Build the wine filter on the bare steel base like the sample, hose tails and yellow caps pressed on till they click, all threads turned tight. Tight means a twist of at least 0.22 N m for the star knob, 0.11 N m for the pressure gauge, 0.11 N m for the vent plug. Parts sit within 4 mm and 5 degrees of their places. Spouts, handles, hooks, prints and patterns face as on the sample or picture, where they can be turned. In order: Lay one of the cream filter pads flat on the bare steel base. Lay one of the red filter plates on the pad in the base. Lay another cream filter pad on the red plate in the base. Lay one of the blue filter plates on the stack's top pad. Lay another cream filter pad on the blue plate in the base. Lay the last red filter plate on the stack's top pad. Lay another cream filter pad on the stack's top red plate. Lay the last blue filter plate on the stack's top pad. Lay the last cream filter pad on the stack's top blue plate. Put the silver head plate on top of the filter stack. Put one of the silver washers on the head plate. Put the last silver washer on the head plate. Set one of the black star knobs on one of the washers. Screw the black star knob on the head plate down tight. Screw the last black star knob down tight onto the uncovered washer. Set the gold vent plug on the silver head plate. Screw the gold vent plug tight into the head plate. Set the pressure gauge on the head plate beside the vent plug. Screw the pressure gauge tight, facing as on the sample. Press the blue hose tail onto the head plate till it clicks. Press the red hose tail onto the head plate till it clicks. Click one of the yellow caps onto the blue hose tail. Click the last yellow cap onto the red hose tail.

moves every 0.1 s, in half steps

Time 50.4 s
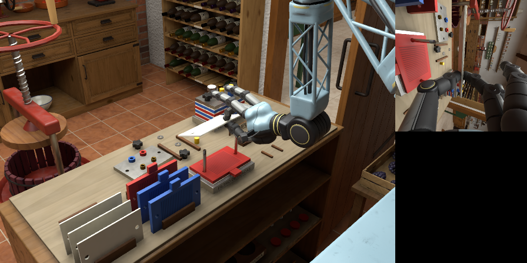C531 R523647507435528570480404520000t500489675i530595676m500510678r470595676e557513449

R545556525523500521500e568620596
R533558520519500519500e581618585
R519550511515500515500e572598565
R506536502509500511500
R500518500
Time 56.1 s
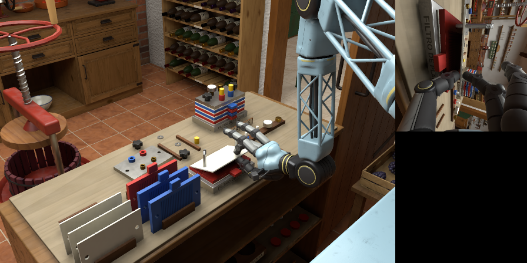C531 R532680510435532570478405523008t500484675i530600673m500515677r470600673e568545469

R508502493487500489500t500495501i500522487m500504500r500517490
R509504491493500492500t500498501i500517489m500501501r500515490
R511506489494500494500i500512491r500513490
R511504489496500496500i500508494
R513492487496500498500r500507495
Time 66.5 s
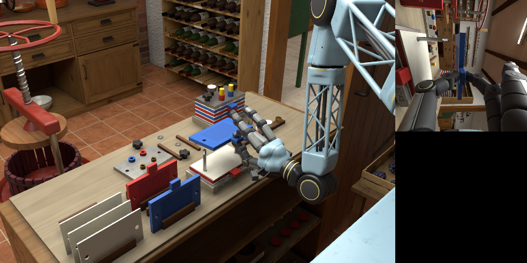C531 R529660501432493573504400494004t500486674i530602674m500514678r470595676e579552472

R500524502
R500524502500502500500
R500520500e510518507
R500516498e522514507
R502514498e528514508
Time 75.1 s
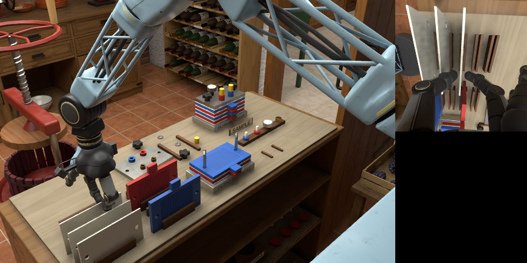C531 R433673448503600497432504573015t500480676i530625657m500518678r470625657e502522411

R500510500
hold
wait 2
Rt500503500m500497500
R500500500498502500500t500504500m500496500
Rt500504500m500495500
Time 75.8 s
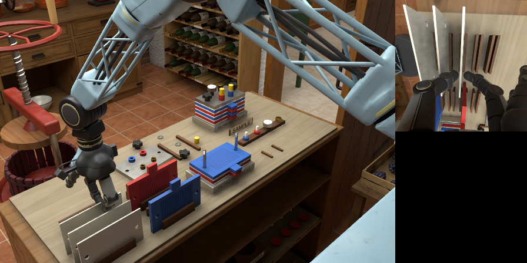C531 R433674448503600496433505574010t500482676i530625657m500515678r470625657e501523412

Rt500504500m500495500
Rt500504500m500495500
Rt500504500m500495500
R500500500500502500500t500504500m500495500
R502496500t500503498i500499501m500494497r500499501
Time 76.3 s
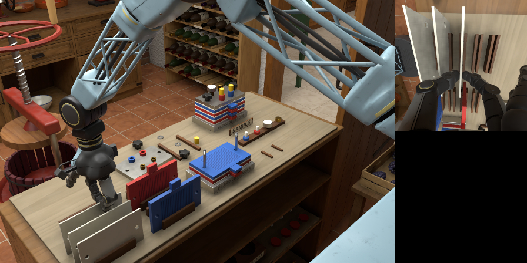C531 R433674448503600496433505574001t500486676i530625657m500511679r470625657e502523412

R502484500500500500500t500511494i500494505m500481490r500494505
R500468500500496500500t500519490i500493506m500470482r500493506
R500452500t500522489i500492506m500468481r500492506
R500440500i500492506r500492506
R500420500500500500500i500492506r500492506
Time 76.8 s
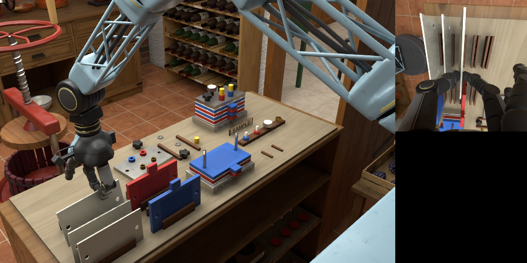C531 R433662448502600496432504573000t500488674i530615665m500509677r470615665e505517410

R500402500502500500500t500520490i500492505m500468481r500492505
R502392500502500502500i500492505r500492505
R500392500i500492505r500492505
R500392500502500500500i500492505r500492505
R502392502502500500500i500492505r500492505
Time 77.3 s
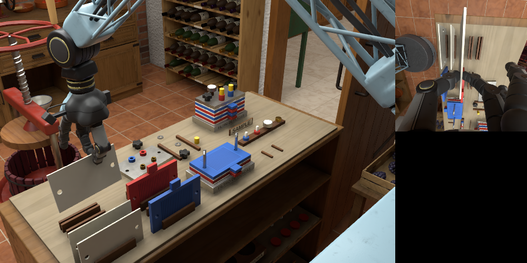C531 R433636448501600498432502573000t500488674i530604672m500509677r470604672e515501403

R512394505504500504500i500491504r500492504
R525400516508500506500
R550418531511502511500
R571442545515504515500i500498501r500497501
R585468555519506517500
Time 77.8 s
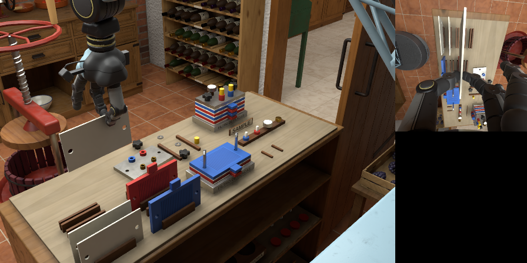C531 R445611455490599509434486574000t500488674i530595676m500509677r470595676e531484396

R589486556521506517500
R591496556521508517500
R593498556521508517500
R595498558523510517500
R595498558523510517500
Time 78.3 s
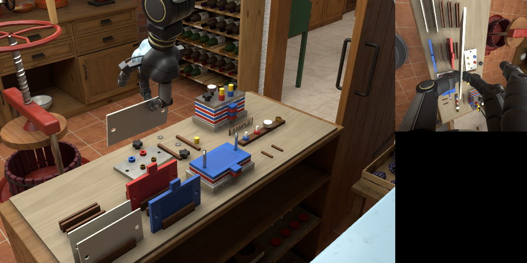C531 R470610471476592531445461573000t500488674i530594676m500509677r470594676e549473390

R593498558523510517500
R591498558523510515500
R592498560523508515500
R591498558525506516500
R594500560525504516500
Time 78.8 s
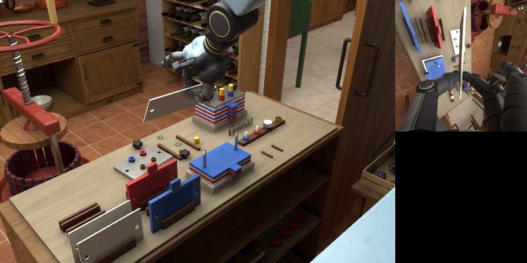C531 R495609488465578552457437565000t500488674i530594676m500509677r470594676e559469388

R593500558523502515500
R592500560523500515500e528504532
R590502560525498516500
R589510558527494518500
R587522556527492518500
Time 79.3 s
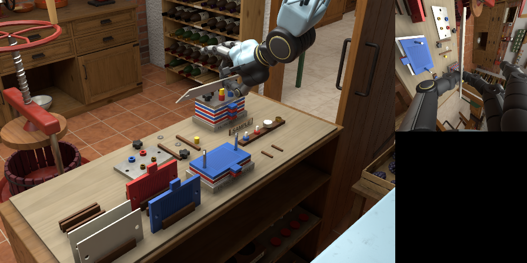C531 R520610504454558567467418547000t500488674i530594676m500509677r470594676e567470399

R569538544523492517500
R546552531521492517500
R531562520521492515500
R519568513519492515500e503580616
R512572507517494515500e525586618
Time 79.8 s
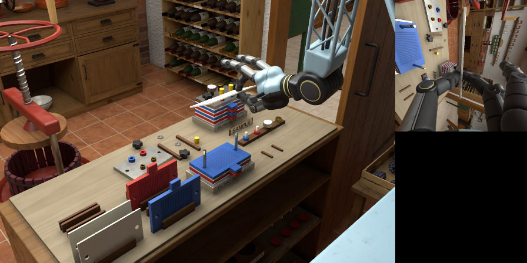C531 R530625510441537572476407528000t500488674i530594676m500509677r470594676e567486426

R506574502515494513500e539594615
R502574500515494513500e541598609
R500572500513494513500e526604596
R500572502513494513500
R500572498513496513500
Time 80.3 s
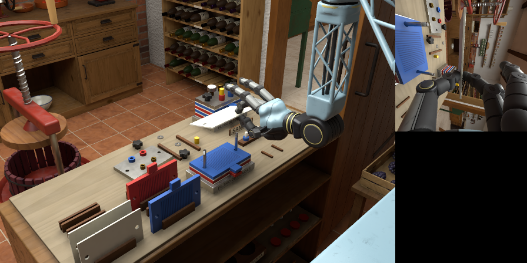C531 R531644511435520573486402515000t500488674i530594676m500509677r470594676e575512453

R500572498513498513500
R500570500513498513500
R500558500511498511500
R502544498509498509500
R500524498
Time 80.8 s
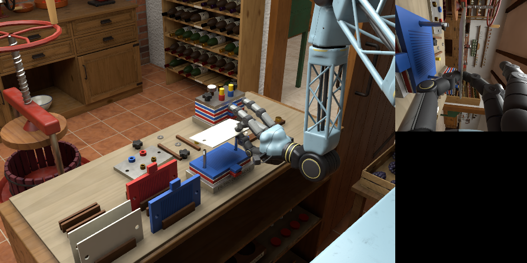C531 R531659511432506573495400504000t500488674i530594676m500509677r470594676e576539468

hold
hold
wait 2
R502500500
hold
hold
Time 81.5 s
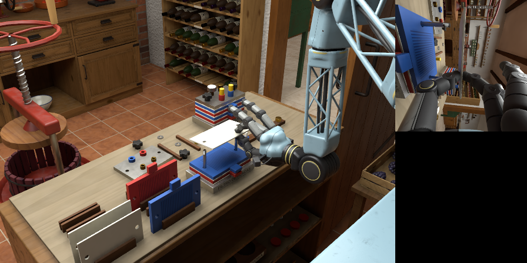C531 R531660511432506573495400504000t500488674i530594676m500509677r470594676e576541468

hold
hold
R500510502498498500500
R500520502496496500500
R500524502496496500500
R500522500
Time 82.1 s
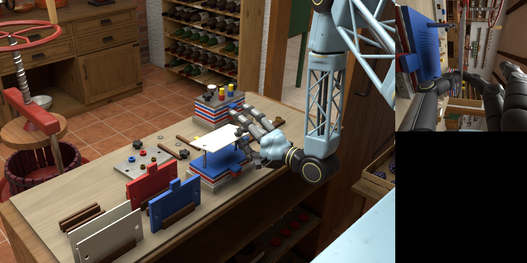C531 R531664511430508571495400506000t500488674i530594676m500509677r470594676e576543469

R498518500498498498500
R498516500
R500514500
R502512500
R500506500
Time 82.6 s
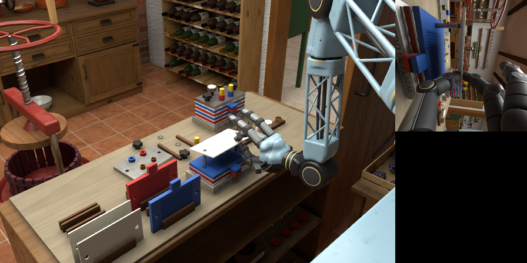C531 R531668511430509571494400507000t500488674i530594676m500509677r470594676e576547470

hold
hold
hold
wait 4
R500516498
R498532498498500500500
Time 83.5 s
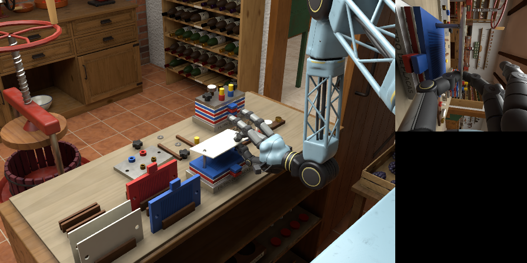C531 R531669511430509571494400507000t500488674i530594676m500509677r470594676e576548471

R498536502492500494500
R500532502489500489500
R500524500487500487500
R500518502489502489500
hold
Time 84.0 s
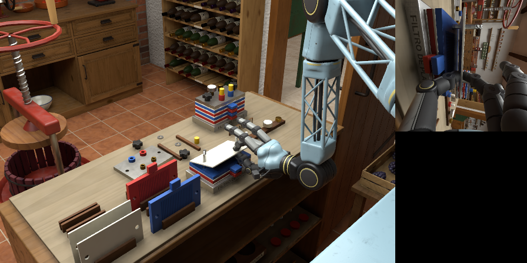C531 R531677511431521570486402516000t500488674i530594676m500509677r470594676e573548470

R498500500498500498500
hold
R500500500
R500500500
R498500500
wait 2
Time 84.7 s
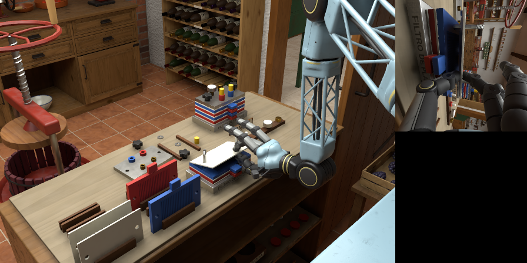C531 R530677511432522570485402517000t500488674i530594676m500509677r470594676e573547470

hold
R498500500498500498500t500510496m500483492
R498498500498502496500t500499500m500499500
R498494500498504496500m500501500
R498494498496504494500
R504496494493502490500t500500499m500500499
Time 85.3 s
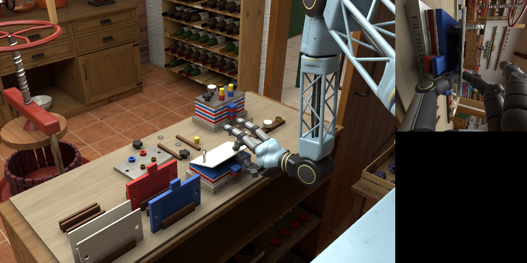C531 R530677511434526571483403519001t500486675i530594676m500511678r470594676e571544469

R508498493489502487500t500499500m500500499
R513500491487502487500t500497499m500503499
R513502491489502489500t500496500
R511506489492500494500
R509506487494500496500t500499500
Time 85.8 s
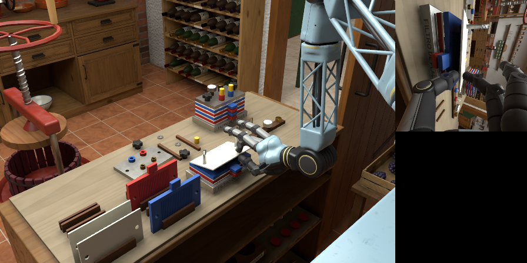C531 R533677508438538568474408528008t500483675i530594676m500514677r470594676e570536465

R513496485496500496500
R515480485498500496500i500504498m500501501r500504498
R513472487496500496500t500500501i500515492m500502501r500515492
R511470491t500499501i500517491r500520489
R506480494i500516490r500520488
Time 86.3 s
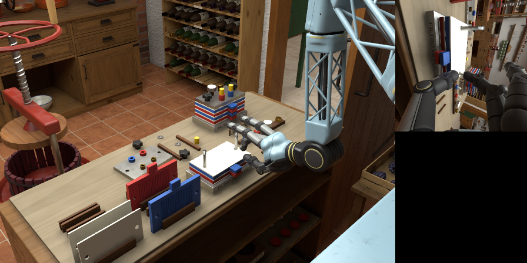C531 R536673505439543567471409531010t500482675i530606671m500515678r470606670e570529462

Ri500515490m500501501r500516489
Ri500513491r500511492
Rt500499500i500510493m500501500
R498496498498500498500t500498501m500502500r500503497
R498484498494500496500t500496501i500502498m500503500
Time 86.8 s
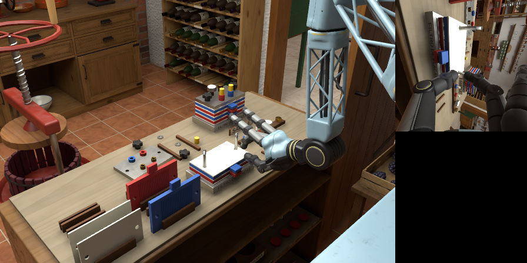C531 R536671504439543567470410531012t500481676i530623659m500517678r470622659e571527461

R492470498491500491500m500503500r500503497
R480456495485500485500t500497500r500504496
R463450490481500481500
R443454482477500479500r500505496
R427464477473500476500
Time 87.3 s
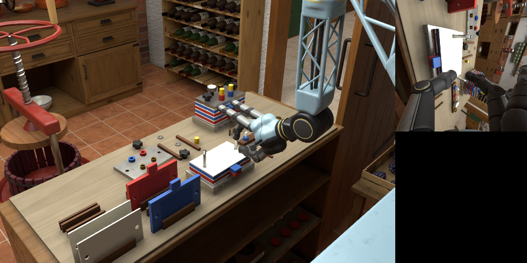C531 R529661502446560559459420544019t500478676i530624657m500520678r470622659e564506446

R415474475474500474500r500503497
R408482470474500474500
R404488468474500474500
R404488470476500474500
R404488470476500474500
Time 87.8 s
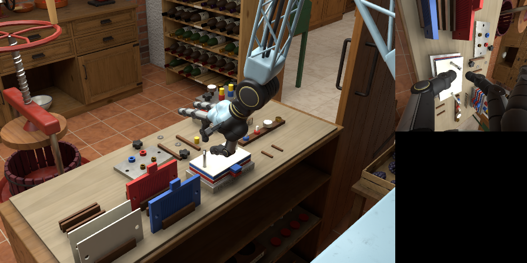C531 R504657494462583541444444561019t500477676i530624657m500520678r470625657e552493428

R402488468474500474500
R404490468473500476500
R406492470475500476500
R406494470475500476500
R408496472473500476500
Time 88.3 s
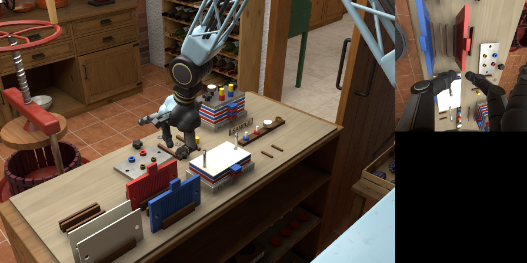C531 R478655485483597519435474571019t500477676i530624657m500520678r470625657e543497427

R421504477475500476500
R435512480479498481500
R459516487483500485500
R480518495489500491500
R496512500494500496500
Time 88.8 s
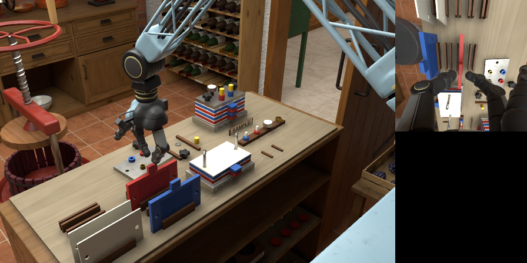C531 R463658480499600501432498574019t500477676i530624657m500520678r470625657e533509432

R500504498
R500500498
R500500500
R502500502
hold
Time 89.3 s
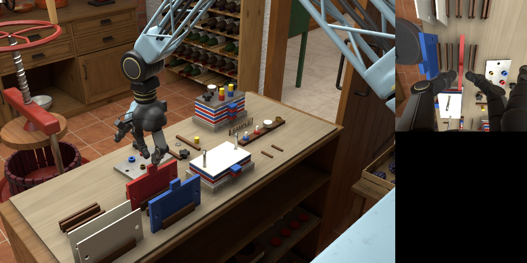C531 R463658480499600500432499574019t500477676i530624657m500520678r470625657e532510433

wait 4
R502500500
hold
hold
hold
R500514500
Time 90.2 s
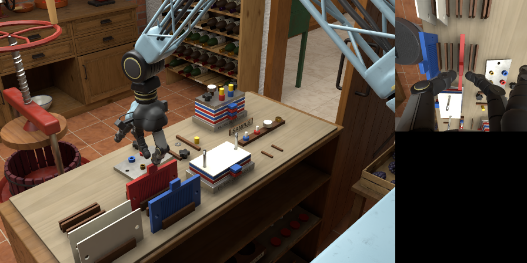C531 R463658480499600500432499574019t500477676i530624657m500520678r470625657e532510433

R500530500
R500538500
R500536500
R500528500
R500520500
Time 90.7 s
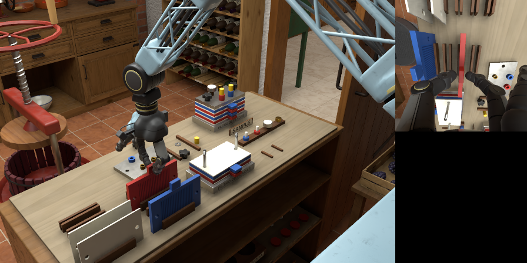C531 R463667480500600500432500574019t500477676i530624657m500520678r470625657e529515435

R500510500
hold
hold
hold
Rt500504500m500496500
Rt500505500m500495500
